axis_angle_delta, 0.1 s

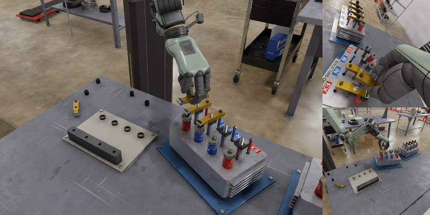R 666 -277 233, 2 0 -100, 100 -9 2, 15, tips 20 39 149, 31 73 150, 8 73 150, -13 51 67. Base. Camera 1205 -687 703, -69 39 -61, 50 87 -1

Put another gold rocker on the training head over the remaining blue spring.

position: 4.7 1.6 0.7; rotation: 0.05 -0.17 0.98 4.1; gripper: 0.0; thumb: 0.1 1.5 -0.4; index: -0.1 -0.7 -0.2; middle: -0.1 -0.8 -0.3; ring: 0.0 0.0 0.0
base: 0.0 0.0 0.0
